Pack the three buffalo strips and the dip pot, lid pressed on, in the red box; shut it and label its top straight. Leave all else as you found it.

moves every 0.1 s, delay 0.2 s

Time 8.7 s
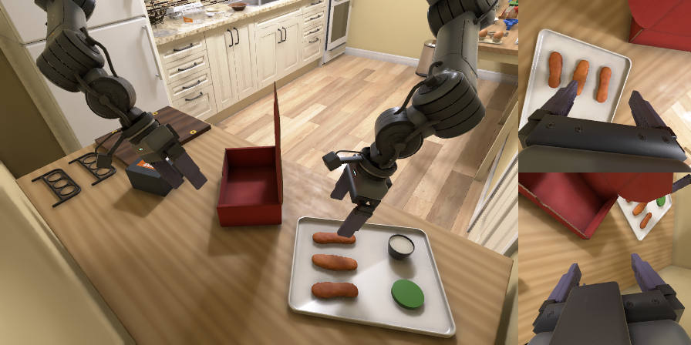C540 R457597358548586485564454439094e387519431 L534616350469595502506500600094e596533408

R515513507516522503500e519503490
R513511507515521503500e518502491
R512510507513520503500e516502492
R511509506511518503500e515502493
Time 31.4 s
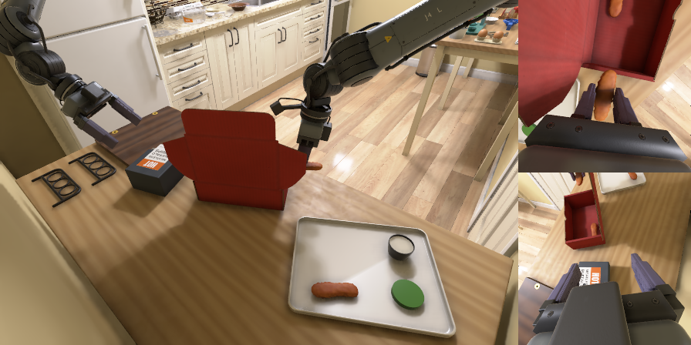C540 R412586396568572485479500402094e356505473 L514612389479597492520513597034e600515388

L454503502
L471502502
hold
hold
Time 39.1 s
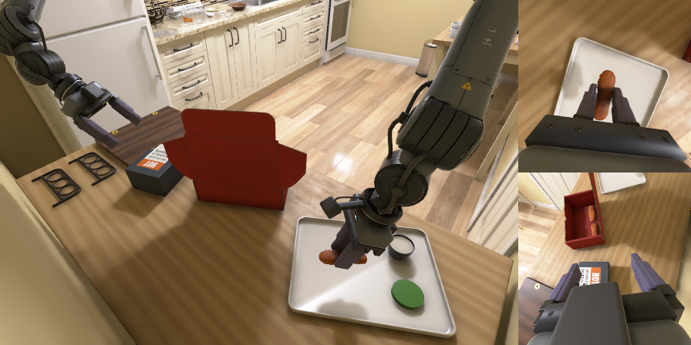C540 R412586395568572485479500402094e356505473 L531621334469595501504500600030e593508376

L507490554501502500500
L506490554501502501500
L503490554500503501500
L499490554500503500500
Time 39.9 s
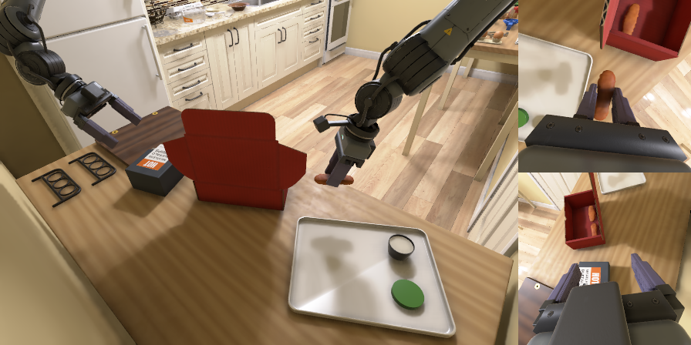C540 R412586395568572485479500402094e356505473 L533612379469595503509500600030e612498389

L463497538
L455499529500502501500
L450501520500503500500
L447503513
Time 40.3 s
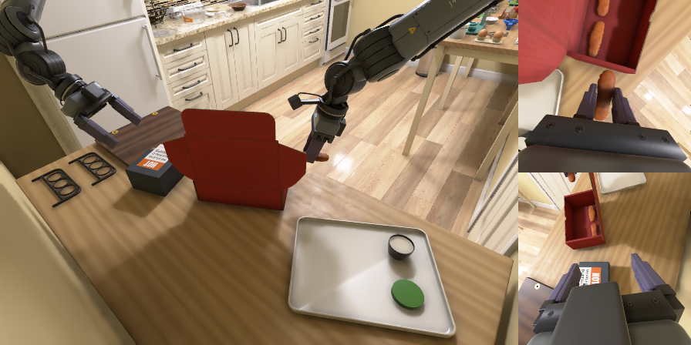C540 R412586395568572485479500402094e356505473 L517610399469595504513500599030e607508389

L445504509500502500500
L446504509500502500500
L446503509500502500500
L446503509500502500500
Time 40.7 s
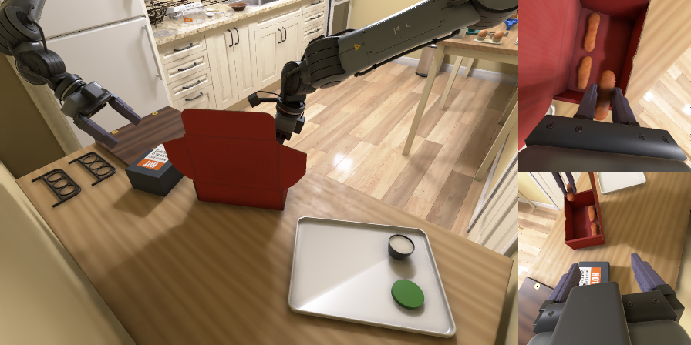C540 R412586395568572485479500402094e356505473 L497612404469595505517500599030e593521386

L446504510500502500500
L450504509500502500500
L470502506
L491500502
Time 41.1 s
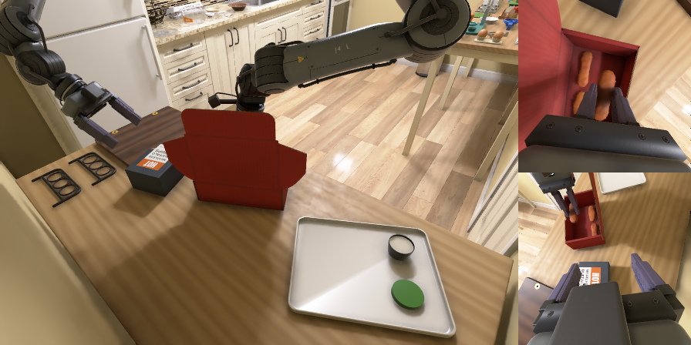C540 R412586396568572485479500402094e356505473 L473613408470595506520500598030e570533383

hold
hold
L500516500
L500534500
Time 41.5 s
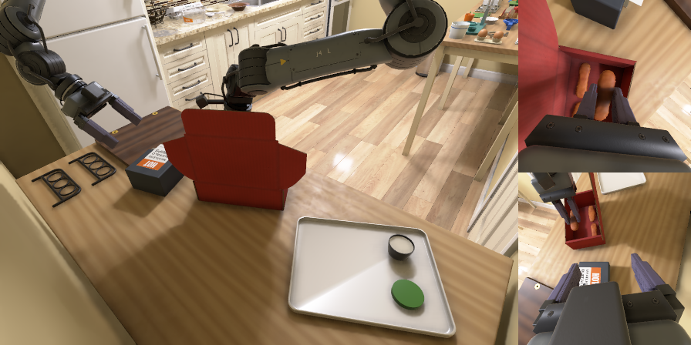C540 R412586395568572485479500402094e356505473 L468614409470595506520500598030e562536384

L500540501
L500537500
L501530500
L501522500500500500511
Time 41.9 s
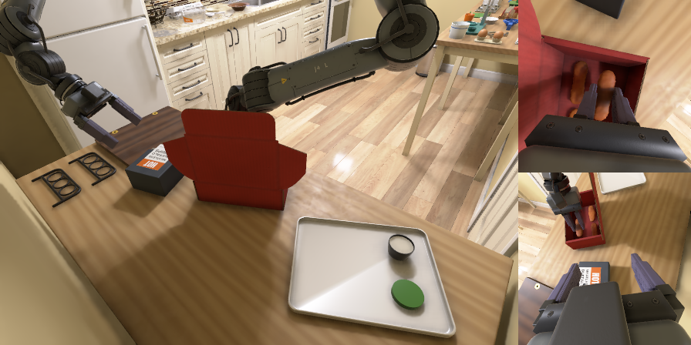C540 R412586396568572485479500402094e356505473 L468627409470595506520500598030e561538386

L500513500
L499507500
hold
hold
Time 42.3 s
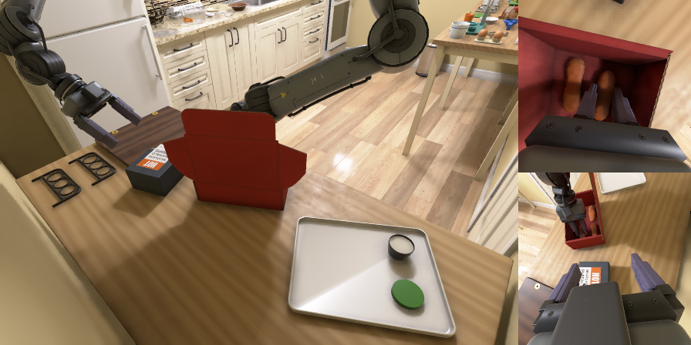C540 R412586395568572485479500402094e356505473 L468636409470595506520500598031e558540388

hold
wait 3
L501481500
L501462500
L502456498
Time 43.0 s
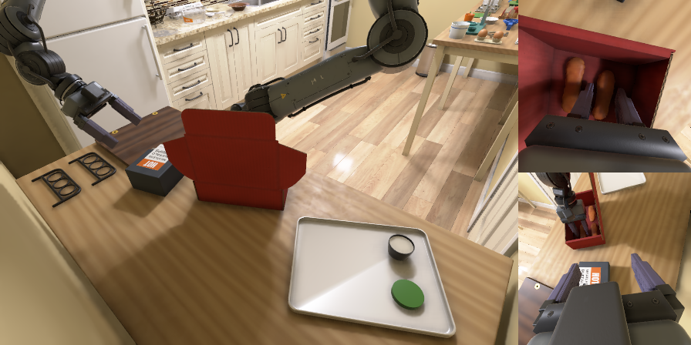C540 R412586395568572485479500402094e356505473 L468636409470595506520500598041e558540388

L506458498500499500533
L521468495500497501500
L538479492500495502500
L549489491500494502500
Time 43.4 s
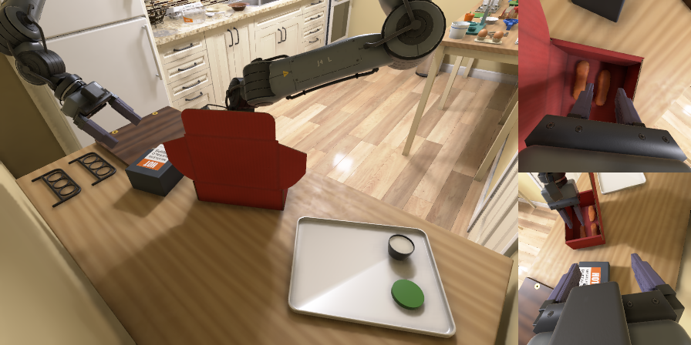C540 R412586395568572485479500402094e356505473 L469619409470595506520500598041e563536384

L552494491500493502500
L553495491500492502500
L553496490500492502500
L552496485499493502500
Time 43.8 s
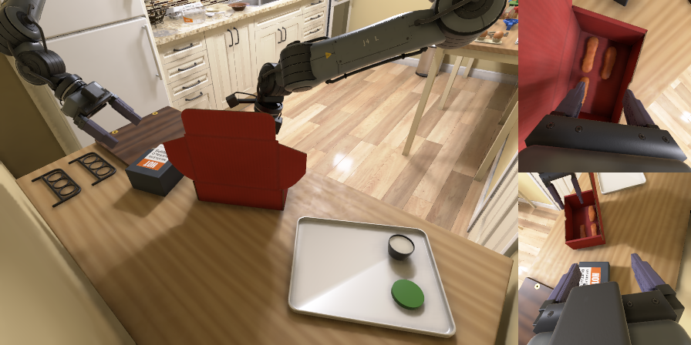C540 R412586395568572485479500402094e356505473 L489612405466594503510501599074e585526384

L549497480499493503500
L542499470500492503500
L534501460500491503500
L525502452499492503500
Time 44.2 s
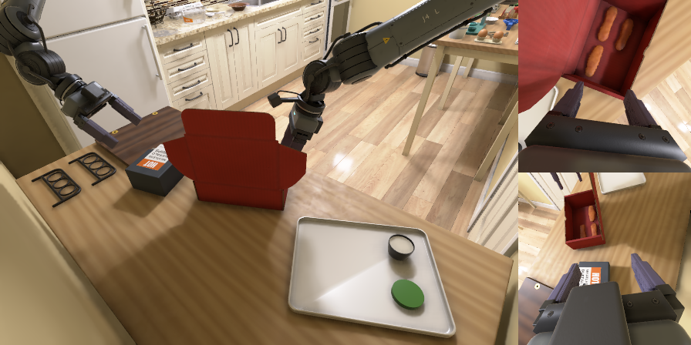C540 R412586396568572485479500402094e356505473 L514610397463593498497502600074e609506391

L520504450499492502500
L519504449500492502500
L522504450500493502500
L526504451500493502500
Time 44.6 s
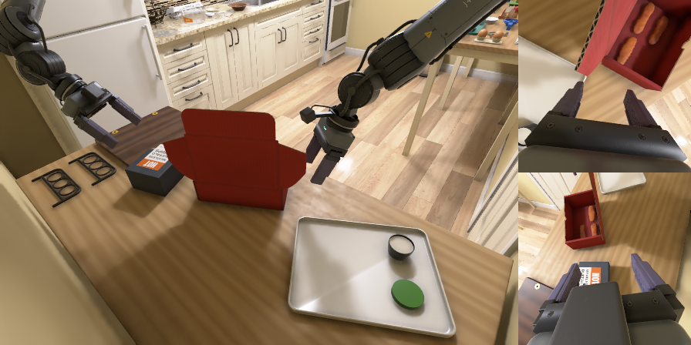C540 R412586395568572485479500402094e356505474 L525611376460591492485502599074e612500390

L529503453499492502500
L531503455499492502500
L532504456500493502500
L531504455500493502500
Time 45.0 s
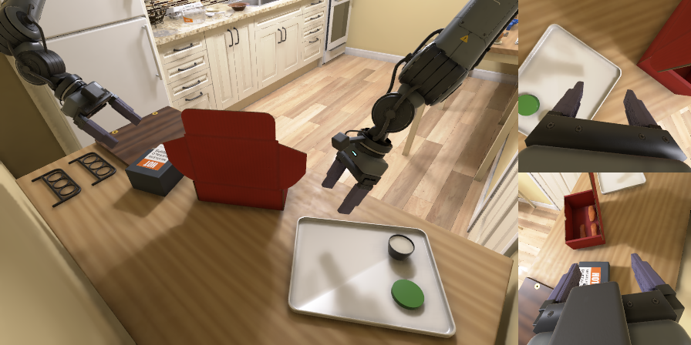C540 R412586395568572485479500402094e356505473 L535613357458590488475502597074e613498390

L531504455499492502500
L532503456499492502500
L532503457499493502500
L529503460500493502500
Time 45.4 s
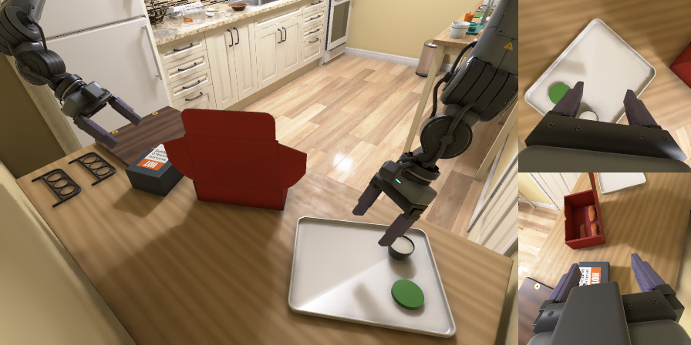C540 R412586395568572485479500402094e356505473 L549615337457588482464501593074e612498389

L524503464500493502500
L517502475499495501500
L510501488
L504501495
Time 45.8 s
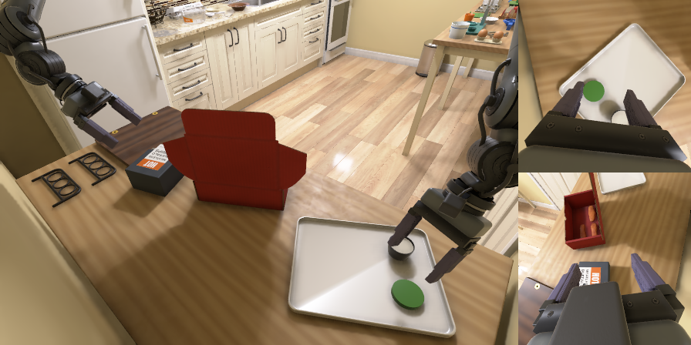C540 R412586395568572485479500402094e356505473 L562616317456587477453500588074e607502386

hold
hold
hold
hold
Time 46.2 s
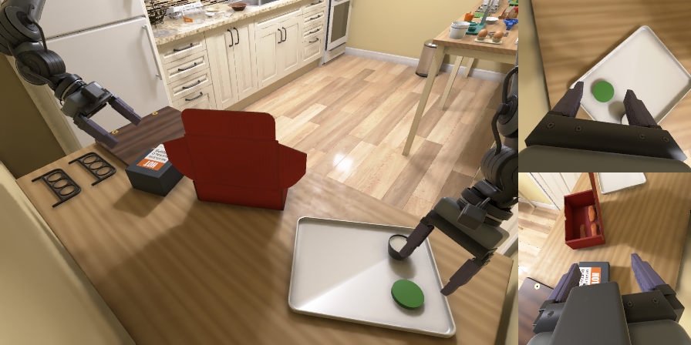C540 R412586395568572485479500402094e356505473 L564616315456587476453500588074e607502385

hold
L498514499
L496529498
L494535499
L495533498
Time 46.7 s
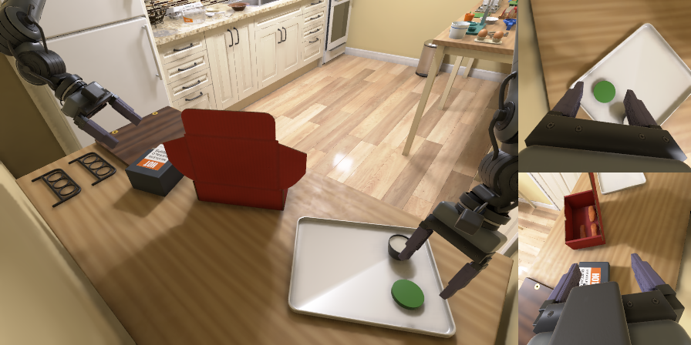C540 R412586395568572485479500402094e356505473 L563622315456587476453500588074e603507384

L497527498
L498521499500500500496
L500513499
L500507499
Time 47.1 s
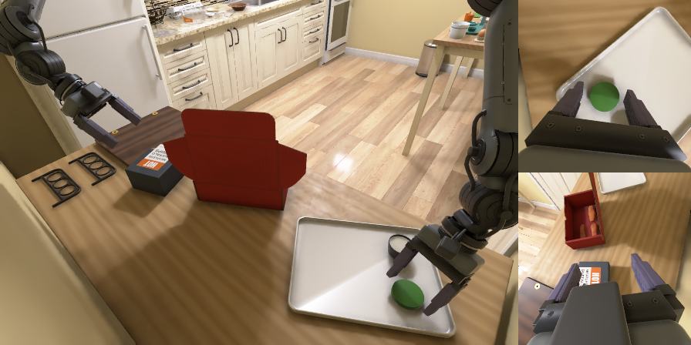C540 R412586396568572485479500402094e356505473 L562634315456587476453500588074e595515382

hold
L500501500500500500496
L500500500
L500500500500500500496
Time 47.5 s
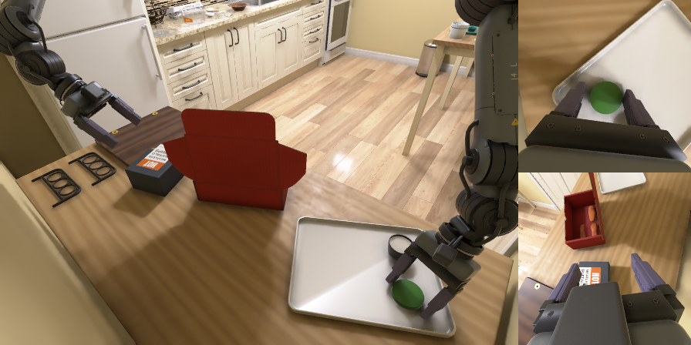C540 R412586395568572485479500402094e356505473 L562637314456587476453500588066e591518382

hold
L500500500500500500496
hold
L500500500500500500496
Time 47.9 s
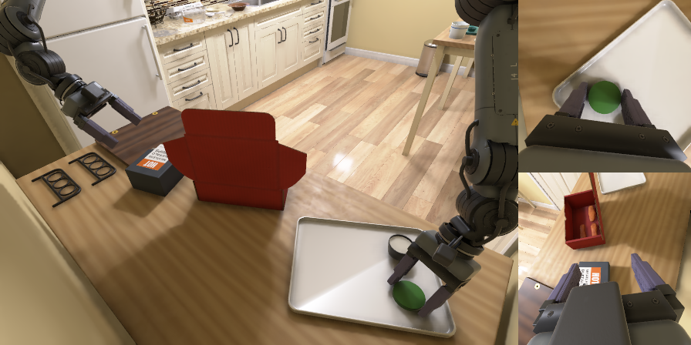C540 R412586395568572485479500402094e356505473 L562637314456587476453500588057e591518382

L500498500
L501488501
L503478503
L512479509
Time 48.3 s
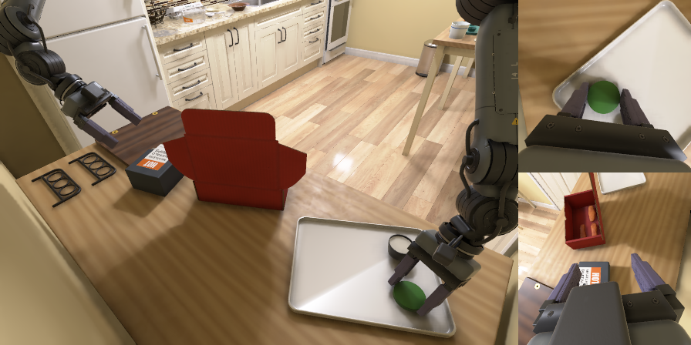C540 R412586396568572485479500402094e356505473 L561636314456587476453500588057e592518382

L519485517
L524490523
L526492524
L527493524
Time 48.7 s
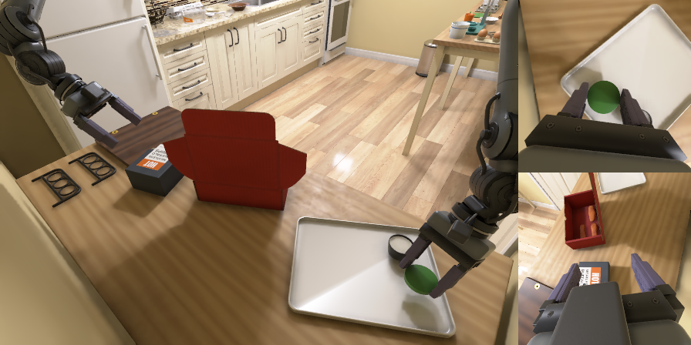C540 R412586396568572485479500402094e356505473 L569627321456587476453500588057e605508387

L525493523
L515496514
hold
L499500500
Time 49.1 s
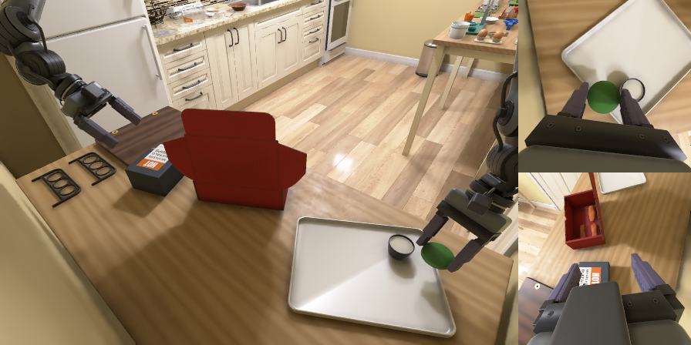C540 R412586396568572485479500402094e356505473 L579624330456587476453500588057e611502391

hold
L501500500
hold
hold
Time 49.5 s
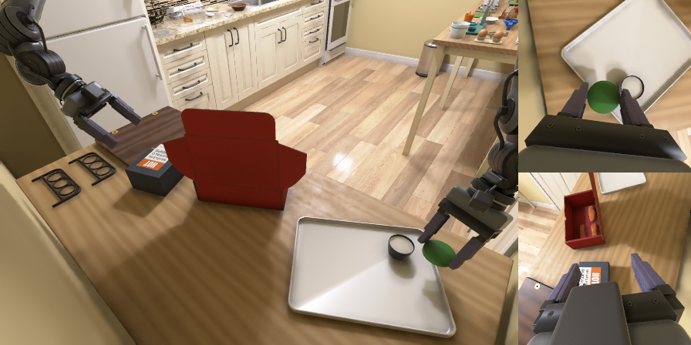C540 R412586395568572485479500402094e356505473 L579624330456587476453500588057e612501392

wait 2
L487502509
L474504519
L469505523
L472504521
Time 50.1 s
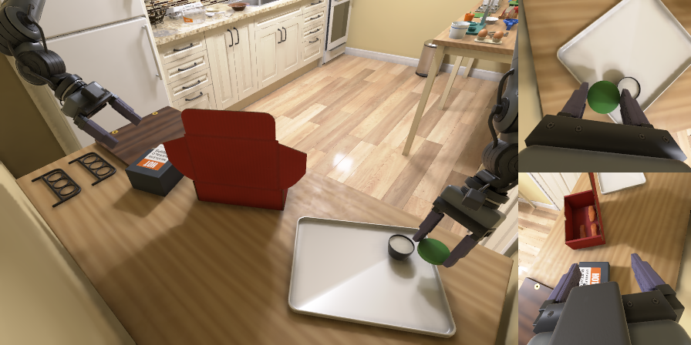C540 R412586395568572485479500402094e356505473 L575625333456587476453500588057e612501392

L482505512
L494507504
L500507500
L501506500
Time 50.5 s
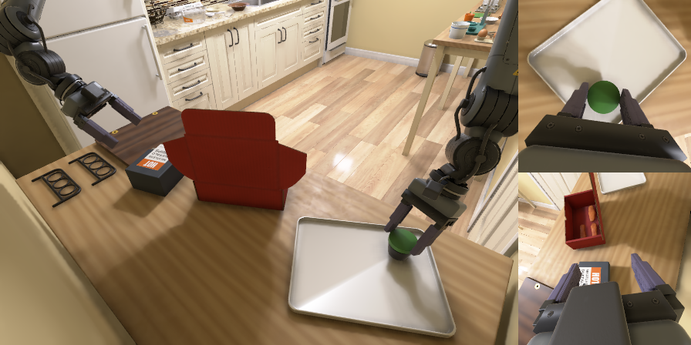C540 R412586396568572485479500402094e356505473 L565628340456587476453500588057e613503394

L500505500
L500504500500500500513
hold
L500501500
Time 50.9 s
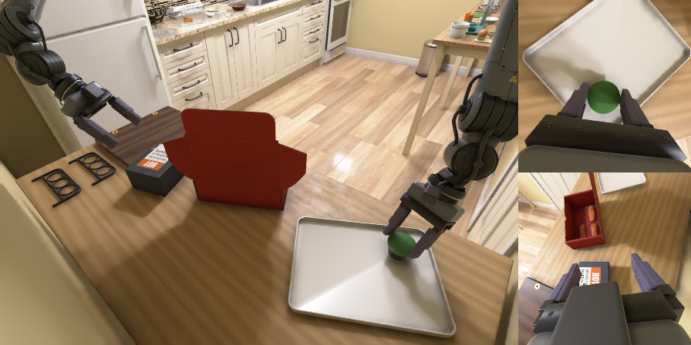C540 R412586395568572485479500402094e356505473 L566630340456586476453500588057e611505393

hold
hold
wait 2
L500492500
L499485501
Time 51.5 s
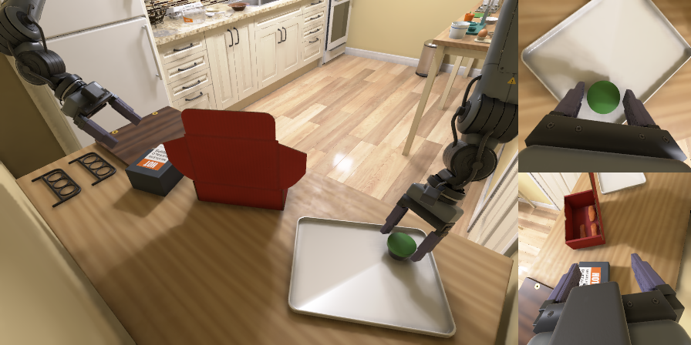C540 R412586395568572485479500402094e356505473 L566630340456587476453500588070e611505393

L495487507
L489494516
L487500520
L489504518
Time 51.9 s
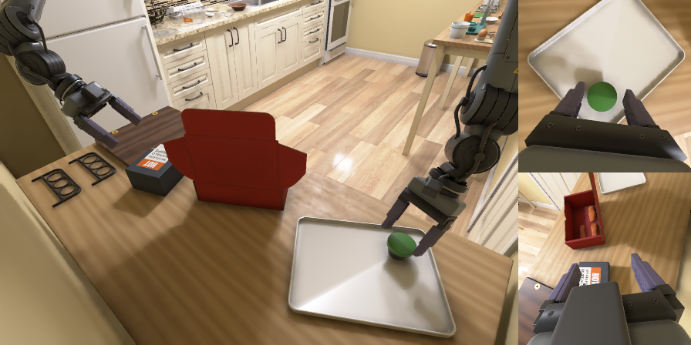C540 R412586395568572485479500402094e356505473 L564626342456587476452500588070e614500394

L493508511
L497510503
L500511500
L500514502
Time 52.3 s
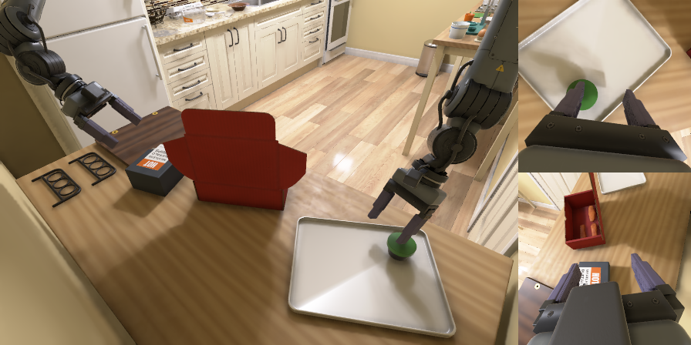C540 R412586396568572485479500402094e356505473 L560627348456587476452500588070e614501395

L500514502
L500515502
hold
L499513503
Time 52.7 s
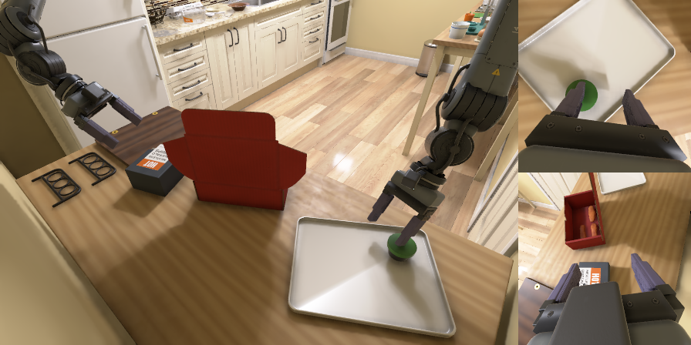C540 R413586395568572485479500402094e356505473 L560628348456586474452503588068e614502396

L499504503
L500495501
L505491493
L510492483
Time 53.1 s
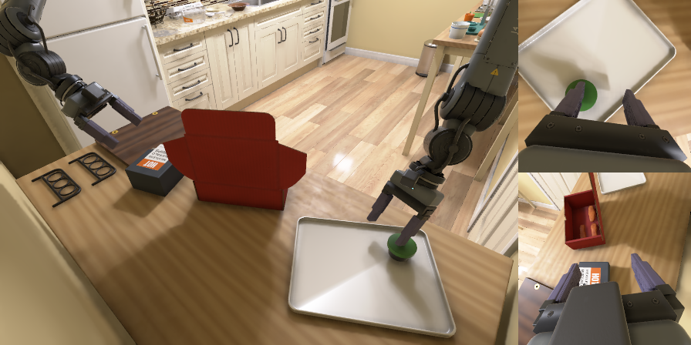C540 R412586395568572485479500402094e356505473 L560628348457586474452503588070e614502396

L513498481
L511503483
L507509490
L502512497500500500496
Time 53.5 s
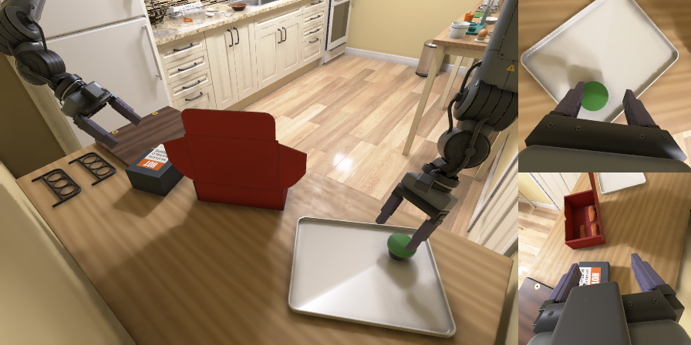C540 R412586395568572485479500402094e356505473 L564626342456586476453500588070e614501394

L500512501
L501509500
L500505500500500500496
hold
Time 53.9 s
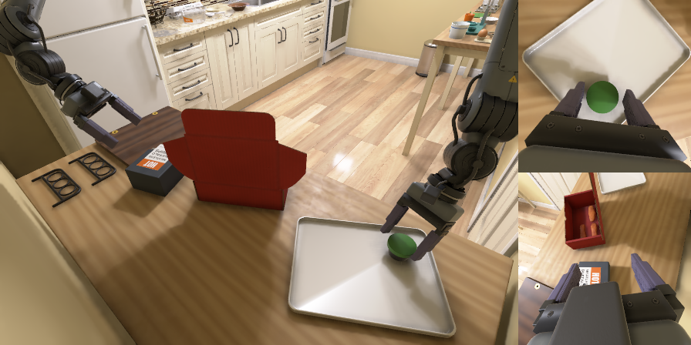C540 R412586396568572485479500402094e356505473 L565630340456586476453500588066e611505394

L500500500500500500496
L500500500
L500500500500500500496
hold
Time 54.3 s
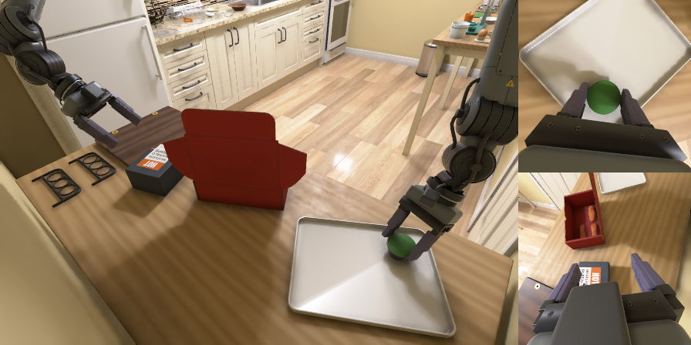C540 R412586395568572485479500402094e356505473 L566631340456586476453500588058e611506394

hold
L502485500500502500500
L502470501500504500500
L495468507500506499500
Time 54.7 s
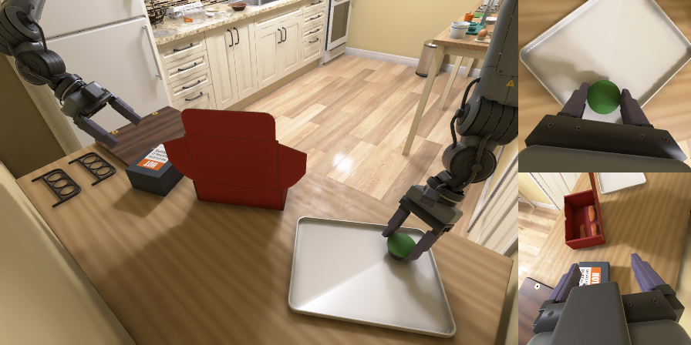C540 R412586396568572485479500402094e356505473 L566631340456586476453500588057e611506394

L481475517500507500500
L468484526500508501500
L461491531500509500500
L458494533500510500500
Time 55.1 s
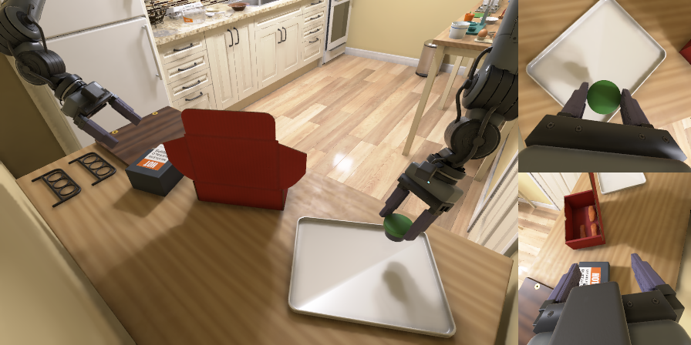C540 R412586395568572485479500402094e356505473 L558618347454586481463500593057e616495394

L457495534501510500500
L459494535501510500500
L461493536500510501500e496505496
L464493539500510501500
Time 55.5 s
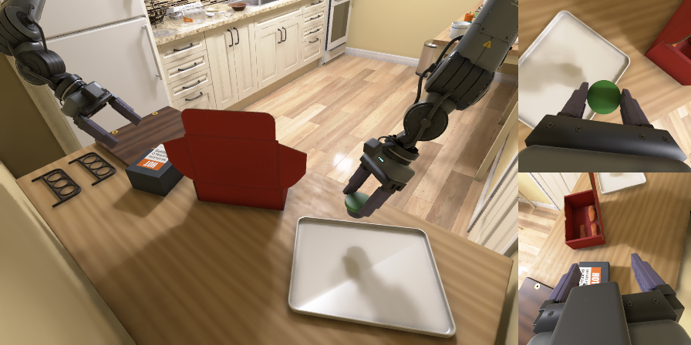C540 R412586396568572485479500402094e356505473 L542615360452587488475500597057e616496394

L467493541500509500500
L472492545500509500500
L475492547500510500500
L472494545501511500500
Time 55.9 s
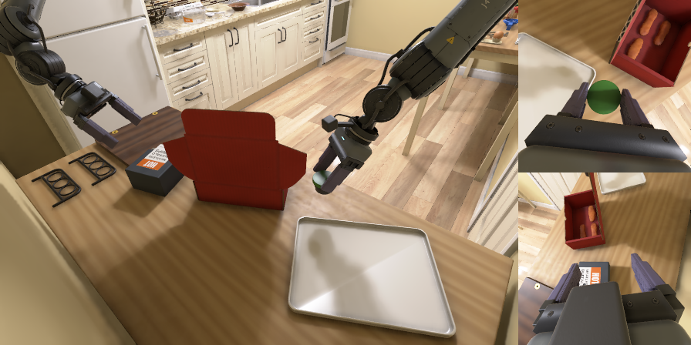C540 R412586395568572485479500402094e356505474 L525612380450587495492500600057e614499394

L466496540501511500500
L459501530500510500500
L453504521500510500500
L454506513500510500500
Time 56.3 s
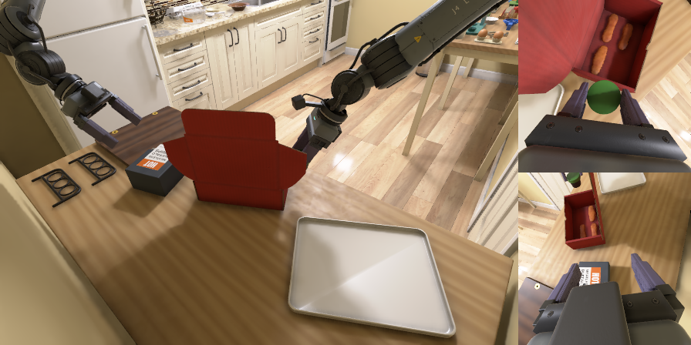C540 R412586396568572485479500402094e356505473 L511610398450587504508500600057e609508393

L459506508500509500500
L472505504500505500500
L485502502
L495501501
